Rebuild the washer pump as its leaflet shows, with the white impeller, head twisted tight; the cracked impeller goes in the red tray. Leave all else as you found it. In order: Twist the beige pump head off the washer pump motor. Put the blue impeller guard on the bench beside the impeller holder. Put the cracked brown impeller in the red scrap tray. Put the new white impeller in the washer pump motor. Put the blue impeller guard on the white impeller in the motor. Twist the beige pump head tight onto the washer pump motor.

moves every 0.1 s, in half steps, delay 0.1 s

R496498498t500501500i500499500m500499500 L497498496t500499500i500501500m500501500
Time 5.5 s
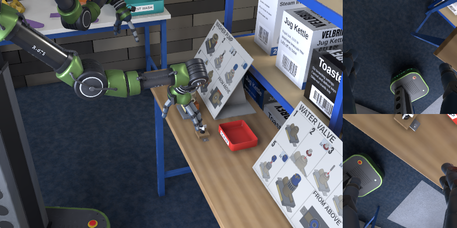C535 R505726565507600504585497448126t500425646i512574647m488574647e434661529 L439723743507600504574497432126t500575645i512426647m488426647e396669670

R496494489504502493500t500509500i500491500m500491500 L502494483506502496500t500491500i500509500m500509500
R495486475510506480500t500512500i500488500m500488500 L507486459518504491500t500488500i500512500m500512500
R490474454515512467500t500511500i500489500m500489500 L511476434524508488500t500489500i500511500m500511500
R481460436518516460500t500510499i500490499m500490499 L514468415528510485500t500489500i500511500m500511500
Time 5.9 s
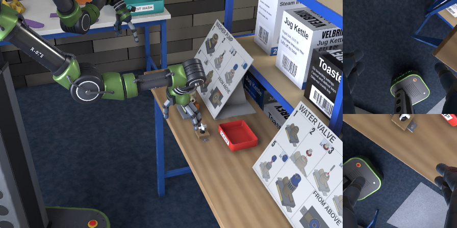C535 R505725564513599507584493446112t500435646i512564647m488564647e431663527 L440723740510599509573499431113t500566646i512436647m488436647e395672666

R475448420521520459500t500511500i500489500m500489500 L515466404526512484500t500489500i500511500m500511500
R472440409522524462500t500511500i500489500m500489500 L518466399524514483500t500489500i500511500m500511500
R473436399520526465500t500512500i500488500m500488500 L520466394522516484500t500489500i500511500m500511500
R472436392518528469500t500511500i500489500m500489500 L523464388519518485500t500497500i500502500m500502500
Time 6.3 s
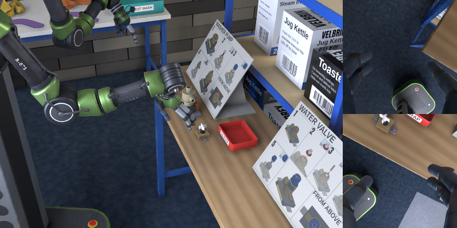C535 R502716550536592516574482435087t500447646i512551647m488551647e413676518 L443717724520595523568504426087t500553646i512448647m488448647e391680648

R473436385519532472500t500511500i500489500m500489500 L525464380517520484500t500485499i500511500m500511500
R470436377518534473500t500504500i500497500m500497500 L526462374514524485500t500499500i500501500m500501500
R469436372517536475500t500516498i500488499m500488499 L527462368514526485500t500486498i500511499m500511499
R469438367516538477500t500504500i500497500m500497500 L528460362513528484500t500503500i500500499m500500499
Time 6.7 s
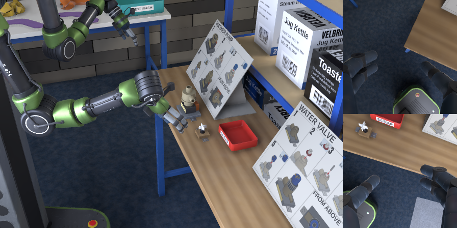C535 R499705531553583517558479421066t500458646i512541647m488541647e398681511 L448711705531590530559507419071t500544646i512455647m488455647e385684630

R468442365515538479500t500516497i500487498m500487498 L528460357510530485500i500499500m500499500
R469446363516540481500t500495500i500502500m500502500 L529462355507534486500
R469452363516540481500 L531462352505538485500i500498500m500498500
R468458365515540483500t500491501 L533464351504542484500
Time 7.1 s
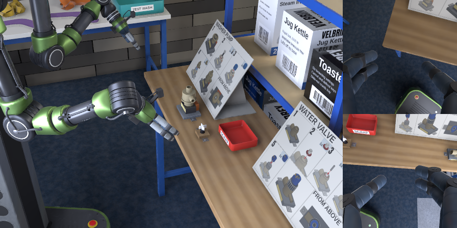C535 R494696509566574511536482409050t500467644i512534646m488534646e387683507 L454704681543585529544508411073t500545646i512456647m488456647e377684615

R469464367513540484500 L534464349501544485500
R470468370514540487500 L533466346501546485500
R470474375514538487500 L534468345498550486500
R471478380513536488500 L534470345498554486500
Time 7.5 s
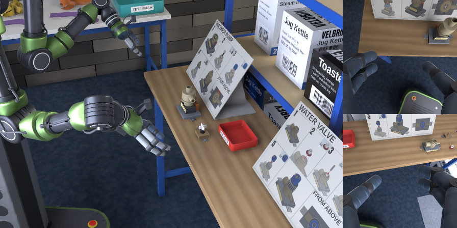C535 R489689486574568502513488402060t500460645i512538646m488538646e382684506 L460698655556581518521507403073t500546646i512455646m488455646e367683607

R472484387512532490500 L534472345497556485500
R477488394511530492500 L534474345497558485500
R478492406511526492500 L536476346497558485500
R480494416510522494500 L536476346495558484500
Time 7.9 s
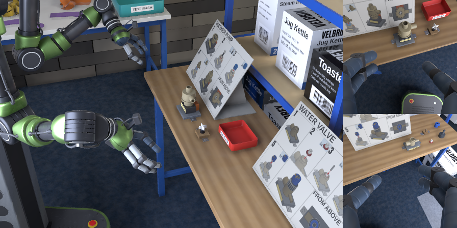C535 R485687467577564493494495400060t500460645i512538646m488538646e381684505 L467694628565576498490506401073t500546646i512455646m488455646e361682610

R484496438507516495500 L537480348494558486500
L536480350492556485500
L537484353491554487500
L535486356491552487500
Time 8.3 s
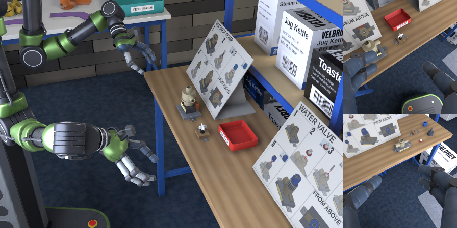C535 R483686457578562489486500401060t500460645i512538646m488538646e382684503 L473690602567570475460506409073t500546646i512455646m488455646e363683617

R497498501 L535488361489548490500
L534488362491546491500
L534490367490542493500
L531492372491538495500
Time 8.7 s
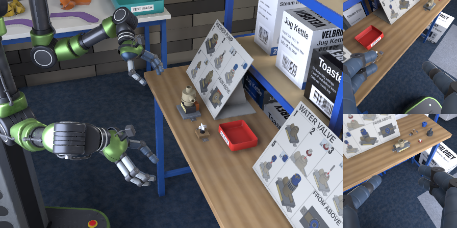C535 R483686457578562488486500401060t500460645i512538646m488538646e382684503 L479688578561564454437505423073t500546646i512455646m488455646e375684621

L530492379490534497500
L529494385492530498500
L529494394492528498500
L526496401493524501500
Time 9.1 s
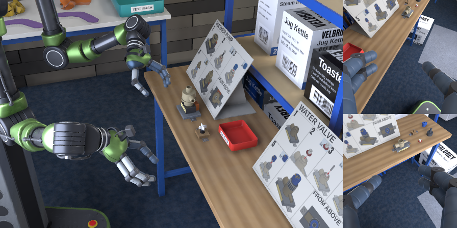C535 R483686457578562488486500401060t500460645i512538646m488538646e381684503 L484687557552561440423503436073t500546646i512455646m488455646e388684619

L524496409493522501500
L519498418495518502500
L514498437495514502500
hold
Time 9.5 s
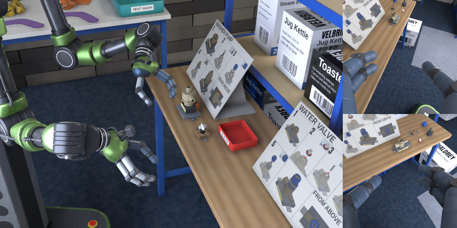C535 R483686457578562488486500401060t500460645i512538646m488538646e381684503 L488687542544559432416501446073t500546646i512455646m488455646e400682615

hold
hold
hold
L499498502
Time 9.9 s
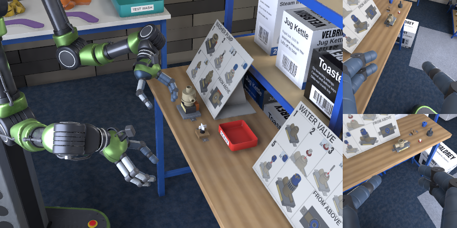C535 R483686457578562489486500401060t500460645i512538646m488538646e381684503 L489687539542558431415500448073t500546646i512455646m488455646e403682613

hold
L499498502
R496496503
hold
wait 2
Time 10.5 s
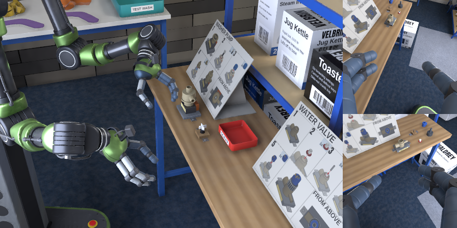C535 R483686457578562489486500401060t500460645i512538646m488538646e381684503 L489686539542558431415500448073t500546646i512455646m488455646e403682613

L498498504
E490500
E465501
E431501
L497498501 E399501
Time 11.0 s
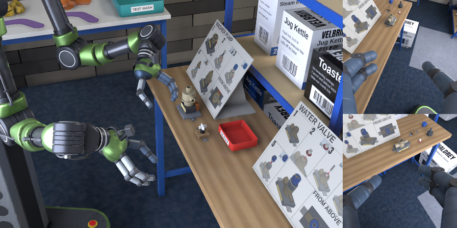C535 R483686457578562489486500401060t500460645i512538646m488538646e381684503 L489686539542558431415500448073t500546646i512455646m488455646e403682613

E379502
E376502
E390502
E420501
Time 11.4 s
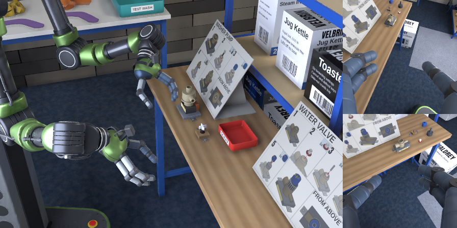C535 R483686457578562489486500401060t500460645i512538646m488538646e381684503 L489686539542558431415500448073t500546646i512455646m488455646e403682613

hold
hold
hold
hold
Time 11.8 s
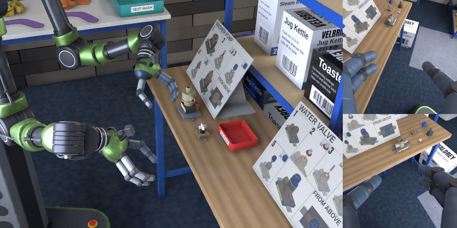C535 R483686457578562489486500401060t500460645i512538646m488538646e381684503 L489686539542558431415500448073t500546646i512455646m488455646e403682613

hold
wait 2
B501503503
B502511511
B504524524
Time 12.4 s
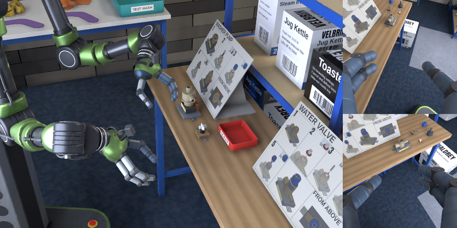C535 R484686457578562489486500401060t500460645i512538646m488538646e382684504 L489686539543558431415500447073t500546646i512455646m488455646e403682614

B507538537
B508549548
R503494518498502500500 B509556556
R498496509 B509561560
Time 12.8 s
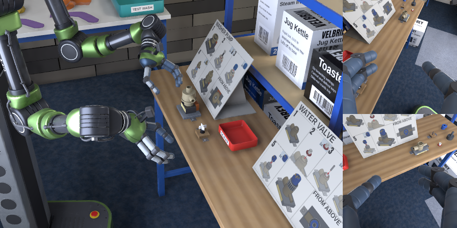C535 R497686484579562497496500400060t500460645i512538646m488538646e391684521 L494686567549559436421500439073t500546646i512455646m488455646e401682633

B510562561
B509559558
B508552553
B507543544
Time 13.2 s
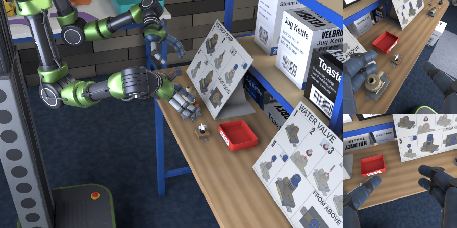C535 R515686538578562510513499401060t500460645i512538646m488538646e403684554 L497686619560558445433499426073t500546646i512455646m488455646e393682665

B505532533
B503519519
hold
hold
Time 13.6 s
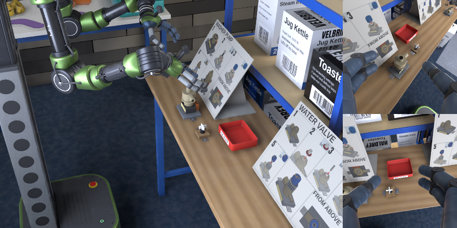C535 R519686569577562517523499403060t500460645i512538646m488538646e407684573 L494686648565558451441499420073t500546646i512455646m488455646e386682683

hold
hold
L497498508500500500500
hold
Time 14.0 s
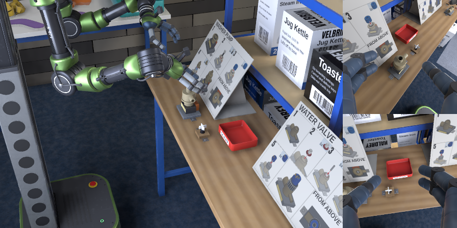C535 R520686566576562518523500403060t500460645i512538646m488538646e408684572 L494686645565559452441500420073t500546646i512455646m488455646e386682683

hold
hold
hold
hold
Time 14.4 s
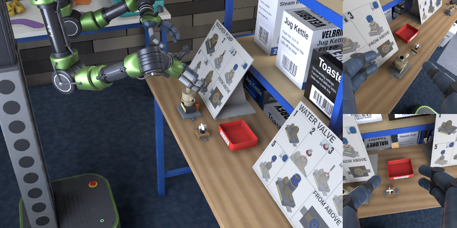C535 R520686568576562518523500403060t500460645i512538646m488538646e408684573 L494686647565558452441500420073t500546646i512455646m488455646e386682683

R498504500 L498504500
R498516502e502518500 L498518502e502518500
R496532504e502536500 L498534504e502536500
R496550502e500552500 L496550502e500550500
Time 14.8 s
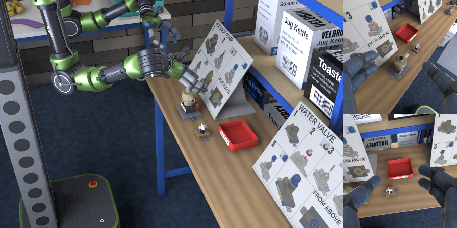C535 R520687568576562518523500403060t500460645i512538646m488538646e407684573 L494687646565559452441500420073t500546646i512455646m488455646e386682683

R498562502e498554502 L498562502e498554500
R498562500e498554502 L498562500e498554500
R498556500e500554500 L498556500e500554500
R496552500e500554500 L496554500e500554500
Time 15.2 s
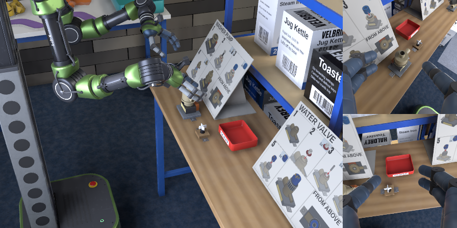C535 R520697568576562518523500403060t500460645i512538646m488538646e407693573 L494697646565559452441500420073t500546646i512455646m488455646e386691683

R496550502e502554500 L496552502e502554500
R498552502e502554500 L496552502e502554500
R498554502e502554500 L498552502e502554500
R498552500e502554500 L498552500e502554500
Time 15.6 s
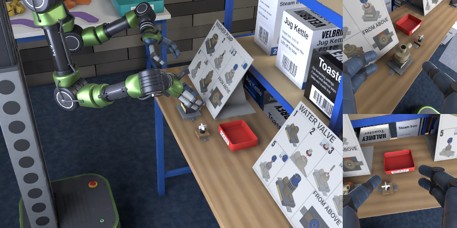C535 R520706568576562518523500403060t500460645i512538646m488538646e407702573 L494706646565559452441500420073t500546646i512455646m488455646e386700683

R498548500e502554498 L498550500e504554500
R498540500e506554498 L498540500e506552500
R498526502e506540498 L498526502e506538500
hold
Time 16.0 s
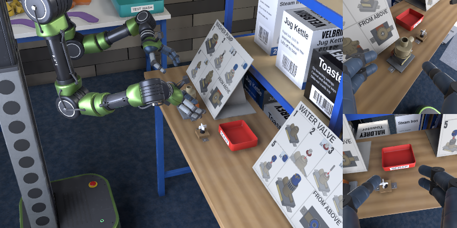C535 R520715568576562518523500403060t500460645i512538646m488538646e407711573 L494715646565559452441500420073t500546646i512455646m488455646e386709683

hold
hold
L498502500
L511512493500506500500
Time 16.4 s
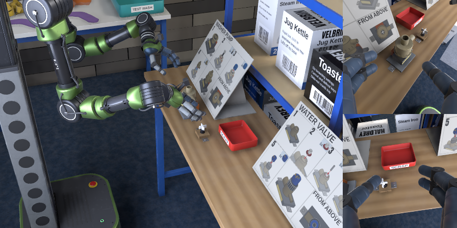C535 R520716568576562518523500403060t500460645i512538646m488538646e408714573 L494716646565558452441500420073t500546646i512455646m488455646e387712683

L525524484500514500500
R498498500 L540538475500526500500
L548546469500534500500
L553550466500540500500
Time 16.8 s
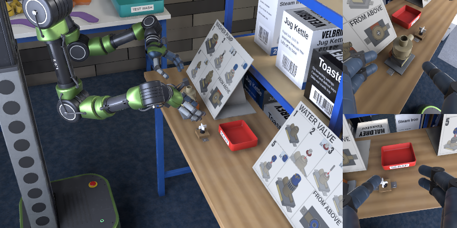C535 R520716568576562518523500403060t500460645i512538646m488538646e408714573 L499721643560559446433500425073t500546646i512455646m488455646e391710683

L553552462500540500500
L549552455500536500500
L544550451502528500500
L535544454502518500500
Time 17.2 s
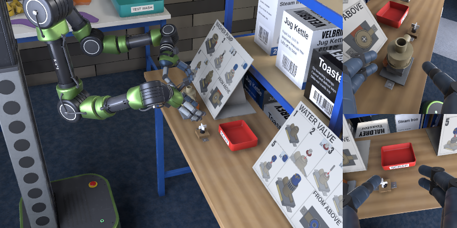C535 R520716568576562518523500403060t500460645i512538646m488538646e408714573 L508730636547558434418500442073t500546646i512455646m488455646e408703682

L525534460
L518526471
L510518479
L505510488
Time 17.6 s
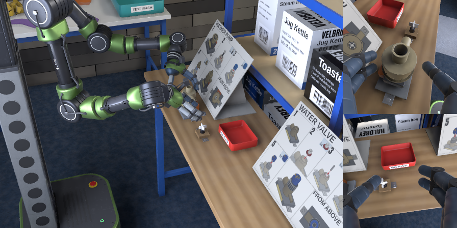C535 R520716568576562518523500403060t500460645i512538646m488538646e408714573 L512736629543559431415500447073t500546646i512455646m488455646e417698680

hold
hold
hold
L498498502
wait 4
Lt500492500i500509500m500509500
Lt500488500i500512500m500512500
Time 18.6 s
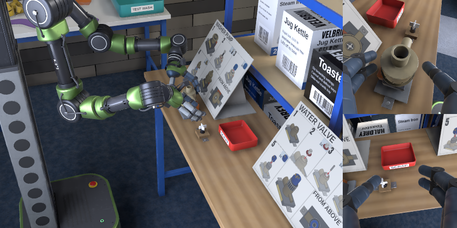C535 R520716568576562518523500403060t500460645i512538646m488538646e408714573 L513737628543559432415500447073t500546646i512455646m488455646e418697679

Lt500488500i500512500m500512500
Lt500488500i500512500m500512500
Lt500494498i500505499m500505499
L496498502t500483495i500514497m500514497
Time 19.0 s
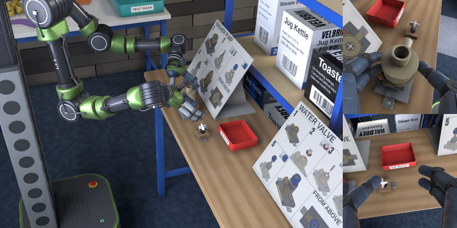C535 R520716568576562518523500403060t500460645i512538646m488538646e408714573 L513737628543559432415500447051t500534646i512466647m488466647e418697679

Lt500471489i500523494m500523494
Lt500469488i500525493m500525493
Lt500468488i500528492m500528492
hold
hold
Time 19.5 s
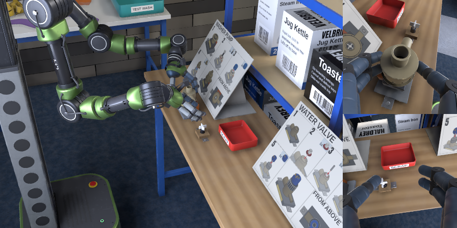C535 R520716568576562518523500403060t500460645i512538646m488538646e408714573 L513737628543559432416500446048t500532644i512467646m488467646e417697679

L496496502498490500500
L494496502498480500500
L494496500500470500500
L494496500500464500500
L494496500498456500500
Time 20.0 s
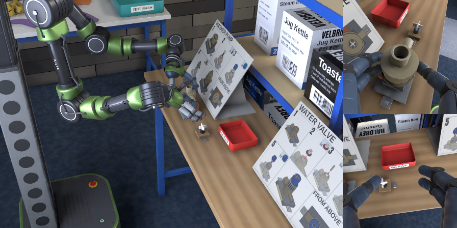C535 R520716568576562518523500403060t500460645i512538646m488538646e408714573 L513737628549559436420500440048t500531644i512467647m488467646e413700679

L492496499498450500500
L492496497498448500500
L494496498498448500500
L494496498498448500500
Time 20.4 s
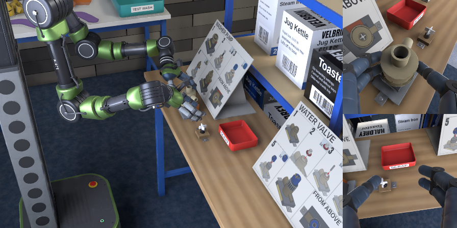C535 R520716568576562518523500403060t500460645i512538646m488538646e408714573 L513737628564559450438500421048t500531644i512467647m488467646e402706678

L494496498498448500500
L494496498498448498500
L494496498500448498500
L494496498500448500500
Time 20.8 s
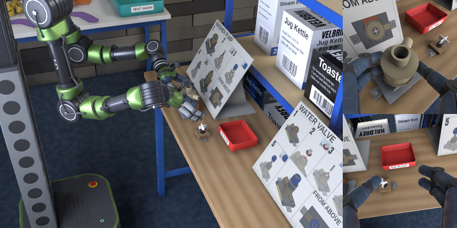C535 R520716568576562518523500403060t500460645i512538646m488538646e408714573 L513737627575559471464500407048t500532644i512467646m488467646e392710676

L496496498500448500500
L496496498498448500500
L496496498498450498500
L496496498498450498500
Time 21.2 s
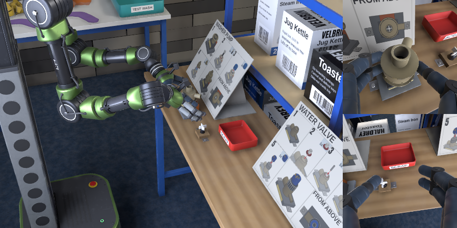C535 R520716568576562518523500403060t500460645i512538646m488538646e408714573 L513737627580560495493501400048t500532644i512467647m488467646e387711674

L496494498500450498500
L496494498500448498500
L498494498500448498500
L498492498500448498500
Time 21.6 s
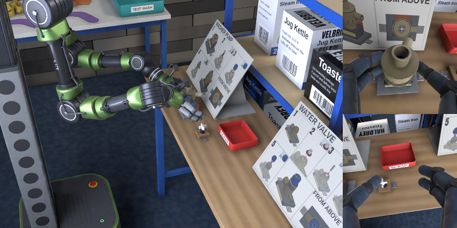C535 R520716568576562518523500403060t500460645i512538646m488538646e408714573 L513736627578559518522501402048t500532644i512468647m488468646e387711670

L498492498500450498500
L498492498500450498500
L498492498500452498500
L498488500500464498500
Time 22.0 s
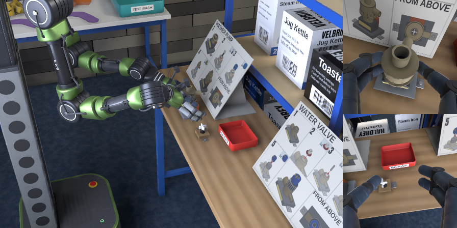C535 R520716568576562518523500403060t500460645i512538646m488538646e408714573 L513736626570559539549501413048t500533644i512468647m488468646e391709665

L498484502
L496490502
hold
hold
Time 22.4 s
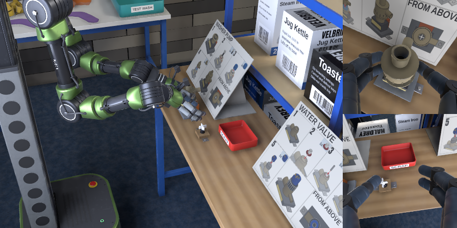C535 R520716568576562518523500403060t500460645i512538646m488538646e408714573 L513734626564559550562500421048t500532644i512467647m488468646e394707661

hold
hold
hold
L498482502
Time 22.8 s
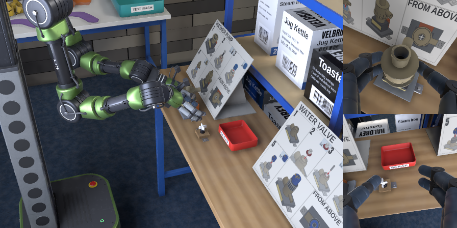C535 R520716568576562518523500403060t500460645i512538646m488538646e408714573 L513735626564559550562500421048t500532644i512467647m488468646e394707660

L498466502
L495448510500506500500
L490444521500512500500
L483456545500524500500
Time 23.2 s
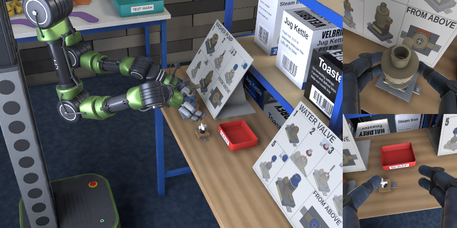C535 R520716568576562518523500403060t500460645i512538646m488538646e408714573 L513729627564559549560500420048t500532644i512467647m488468646e395707660

R496496506 L480472563500536500500
R494492526 L477488575500544500500t500469489
R492486550496502500500 L477494575500546500500
R490486584494504498500 L477498571500548498500
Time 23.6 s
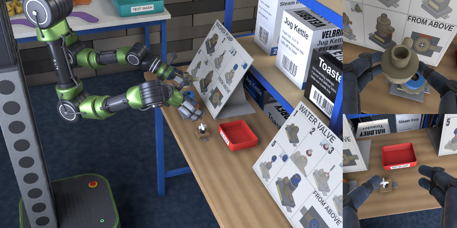C535 R519716570576562518523500403060t500460645i512538646m488538646e407714573 L510725636573559535543501410048t500532644i512467647m488468646e387710669

R486490609492504497500 L479500569500548498500
R485496629490504497500 L479502565498548500500
R482502637490504497500 L481504565498548500500
R482508641488506495500 L481504565498548500500
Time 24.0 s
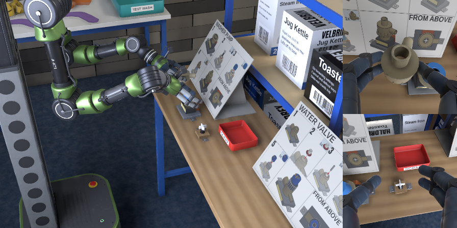C535 R518715587577562513520494402060t500460645i512538646m488538646e402714576 L507725647579559514517500401048t500532644i512467647m488468646e379713677

R482516641488506495500 L479506565500548498500
R482526641488506495500 L479506569500548498500
R484536637490506495500 L479508571500546498500
R485554623492504497500 L481510571500542500500
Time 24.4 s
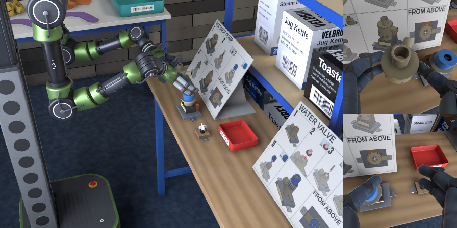C535 R515718611579561505516487402060t500460645i512538646m488538646e396714576 L503727658580559491489500401048t500532644i512467647m488468646e376714681

R487568603492504497500 L481510565500536500500
R489576569 L487506545500524500500
R493572536
R495556512 L495500508
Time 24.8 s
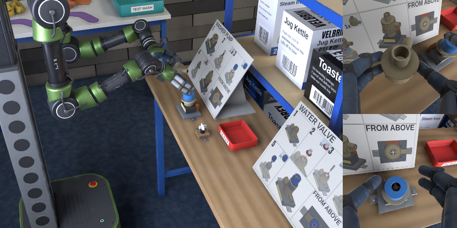C535 R514729627580560500513482402060t500460645i512538646m488538646e396714576 L501729668577559476470500405048t500532644i512467647m488468646e379713684

R496540502
R498524500
hold
hold
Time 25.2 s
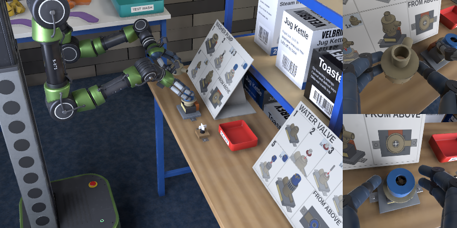C535 R513736628580560500514483402060t500460645i512538646m488538646e394714575 L501729668577559475470500405048t500532644i512467647m488468646e380713684

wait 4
L498498498t500469490i500528491m500527491
L498498496
hold
hold
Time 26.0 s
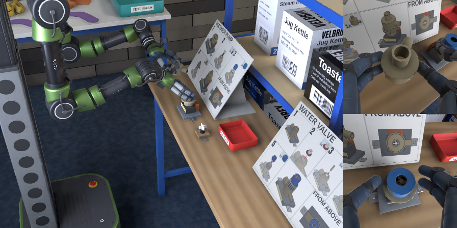C535 R514736628580560500514483402060t500460645i512538646m488538646e394714575 L501729668577559476470500405048t500532644i512468646m488468646e380713684

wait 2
Rt500504500i500496500m500496500
R498498502t500512500i500488500m500488500
Rt500512500
Rt500508500i500493500m500493500
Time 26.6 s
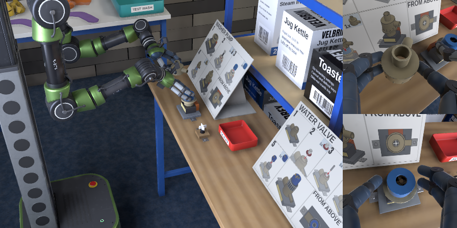C535 R514736628580560500514483402053t500464645i512534647m488534647e394714575 L501729668577559476470500405048t500533644i512468646m488468646e380713684

R498498500t500501500i500499500m500499500
Rt500503499i500499499m500496499
Rt500506498i500496499m500493498
hold
